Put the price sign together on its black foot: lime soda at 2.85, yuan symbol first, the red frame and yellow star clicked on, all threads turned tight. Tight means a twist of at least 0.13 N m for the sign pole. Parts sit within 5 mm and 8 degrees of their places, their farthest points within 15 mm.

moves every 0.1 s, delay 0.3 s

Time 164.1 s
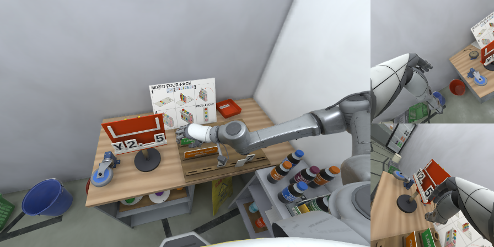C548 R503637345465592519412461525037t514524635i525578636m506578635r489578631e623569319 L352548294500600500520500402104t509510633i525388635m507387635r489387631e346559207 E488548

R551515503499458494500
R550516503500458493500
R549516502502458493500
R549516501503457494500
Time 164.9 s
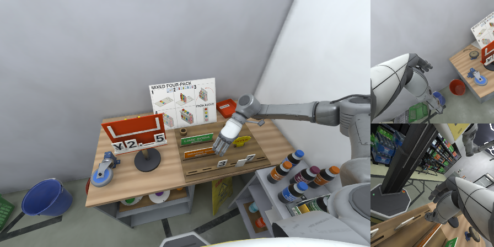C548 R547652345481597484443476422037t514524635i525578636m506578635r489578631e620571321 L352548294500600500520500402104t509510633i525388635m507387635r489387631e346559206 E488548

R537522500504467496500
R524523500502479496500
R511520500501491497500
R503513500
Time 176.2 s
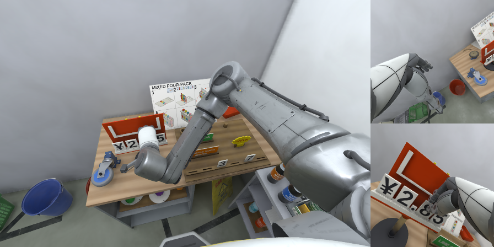C548 R459637351488587548480450584000t517543635i525558637m506560636r488559632e535564346 L352549295500600500520500402104t509510633i525388635m507387635r489387631e347558207 E488548

Rt496519493
Rt497512496i499490497m500497499r500498499
Rt499503499i500498499m500499499r500499500
Rt500499500i499500500m500501500r500501500
Ri499500500
Rt500500499i499500500m500502500r500502500
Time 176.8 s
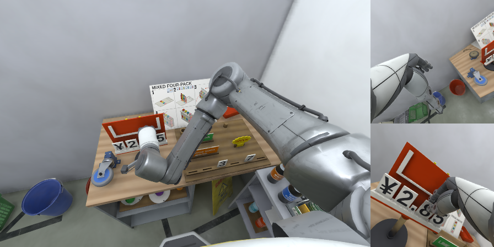C548 R459637351488586549480449584000t517543635i525559637m506560636r488559632e535565346 L352549295500600500520500402104t509510633i525388635m507387635r489387631e347558207 E488548

Ri500501499
R502498499t500497500i499504499m500504500r500505500
R502491497t499494500i500510499m500507500r500507500
R503484492t499495499i500512498m500505500r500508499e498491501
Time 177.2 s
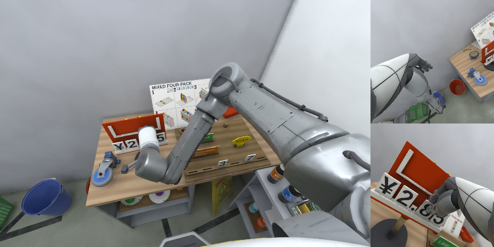C548 R459637351489586550480449584004t517540635i525560637m506561636r488559632e535565345 L352549295500600500520500402104t509510633i525388635m507387635r489387631e347558206 E488548

R505481485t500498499i500504498m500502500r500504500e497490501
R506481480i500498499m500498499r501500500e497495500
R506484479t500501500i500495500m500497500r500498500e496499499
R506489482m500498500r500498500e496500499
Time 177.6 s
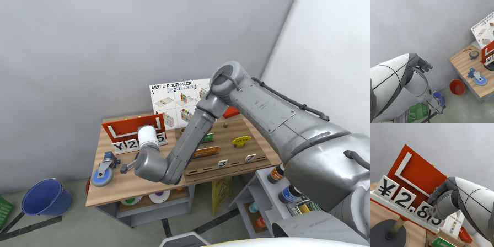C548 R459634349489586550480449584015t516536635i525568636m506567636r488566631e535563346 L352549294500600500520500402104t509510633i525388635m507387635r489387631e347558206 E488548

R504494490i500498500e497501499
Re498498500
hold
hold
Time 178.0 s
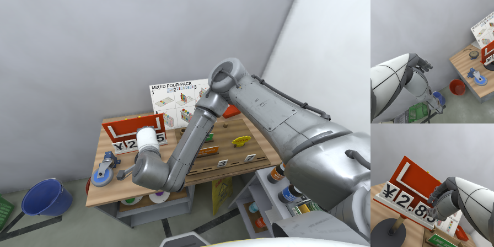C548 R461627341488586550480449584013t516536634i525566636m506565635r488566631e534561346 L352549294500600500520500402104t509510633i525388635m507387635r489387631e347558206 E488548

R512502501501500501500t500498500i500503500m500503500r500503500
R524506504503500501500t499494500i500506500m500506500r500506500
R536509508504500501500t499491500i500509500m500509500r500509500e524503504
R544512511505501501500t498491500i500509500m500509500r500509500e530505504
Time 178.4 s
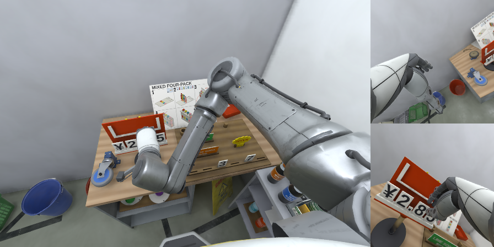C548 R461627341489586550480449584012t516536634i525565635m506565635r488565631e534561346 L352549294500600500520500402104t509510633i525388635m507387635r489387631e347558206 E488548

R548514512505501502500e543516502
R550515513505500502500e560527498
R548517518504500501500e567528493
R543519523502501500500m500501500e567525488
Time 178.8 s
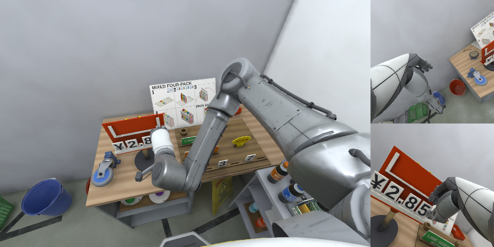C548 R475630344487583555481444581029t515528634i525573635m506573635r488574631e544563347 L352548294500600500520500402104t509510633i525388635m507387635r489387631e347558206 E488548

R536522529496501499500e563514486
R532523534490500498500e551495489
R529523537487500497500e537481494
R529523539486500497500e529475496
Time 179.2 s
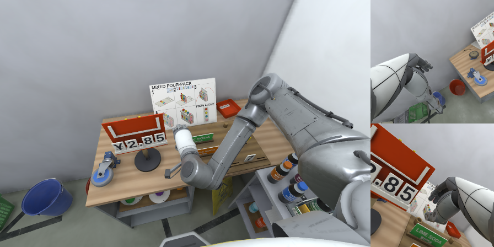C548 R494638352487580559482440578034t514525634i525576635m506576635r488577631e571574344 L352548294500600500520500402104t509510633i525388635m507387635r489387631e346558206 E488548

R529523539485500497500e523474497
R529523537485501497500e518479497
R526526532487501498500e512490497
R520527527490500499500e503498499
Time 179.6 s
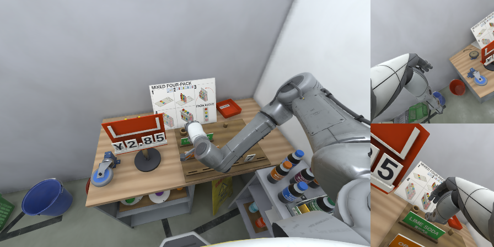C548 R507649368491589544480455587035t514525634i525576635m506577635r488577631e589568341 L352549294500600500520500402104t509510633i525388635m507387635r489387631e346559206 E488548

R513525517494500499500
R505519508
R501511502
hold
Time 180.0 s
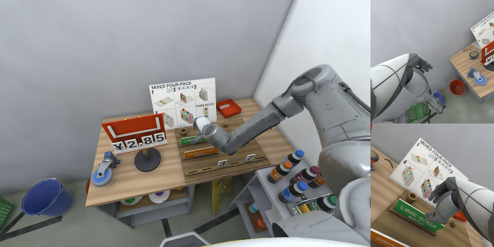C548 R518661381494596526480474594035t514525634i525576635m506577635r488577631e594563340 L352548294500600500520500402104t509510633i525388635m507387635r489387631e346558206 E488548

R501499498500500500500
hold
hold
hold
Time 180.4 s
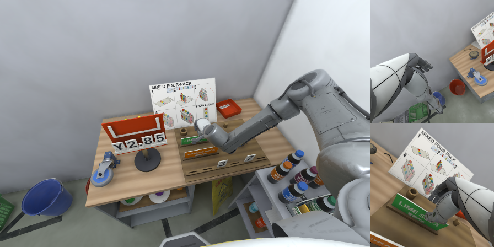C548 R519667383495597524480476595035t514525634i525576635m506577635r488577631e594567339 L352549294500600500520500402104t509510633i525388635m507387635r489387631e346559206 E488548

R500508499499500500500t501504500i500497500m500496500r500496500
R499515499497501500500t501506500i500495500m500495500r500495500
R500517500m500495500r500495500e490510502
R501515500t501505500i500495500m500495500r500495500
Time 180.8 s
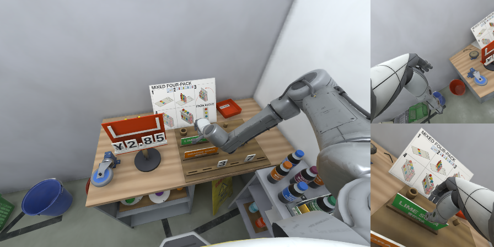C548 R519667383495597523479476595035t514525634i525576635m506577635r488577631e593566339 L352549294500600500520500402104t509510633i525388635m507387635r489387631e346559206 E488548

R501509500t501504500i500495500m500495500r500495500
R501502499500500500500t501504500i500495500m500495500r500495500
Rt501504500i500495500m500495500r500495500
Rt501504500i500495500m500495500r500495500
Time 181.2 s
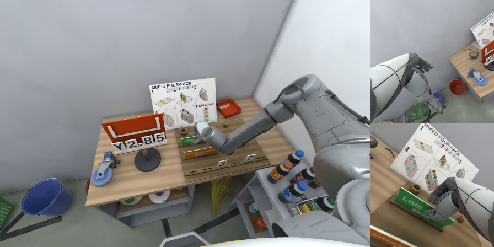C548 R519675383495598521480479596022t515532634i525570635m506570636r488570631e591570339 L352548294500600500520500402104t509510633i525388635m507387635r489387631e347558206 E488548

Rt501504500i500495500m500494500r500495500
Rt501504500i500495500m500494500r500495500
Rt501504500i500495500m500494500r500495500
Rt501504500i500495500m500494500r500495500
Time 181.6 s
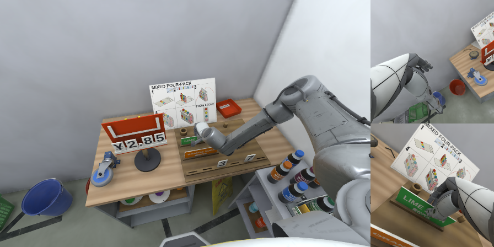C548 R519675383495598521480479596011t516537634i525564636m506564636r488564631e591571340 L352548294500600500520500402104t509510633i525388635m507387635r489387631e346558206 E488548

Rt501504500i500494500r500495500
Rt500501499i500499499m500499499r500495500
Rt501506498i499498499m500499499r500495500
R501499499t501512496i499496498m500498498r500498499
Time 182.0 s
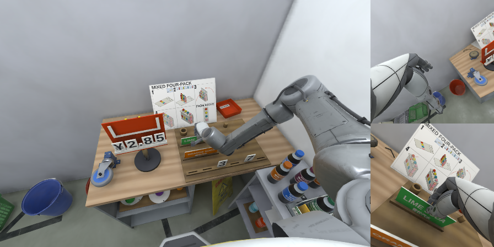C548 R519675383495598521480479596001t517540635i525558636m506558636r488558632e591571339 L352548294500600500520500402104t509510633i525388635m507387635r489387631e346558206 E488548

R501494499t501515495i499494497m500497498r500497499
R501488499t501513495r500496498
R501482498500500500500t501513496i499494498m500496499
R501477497t501513496
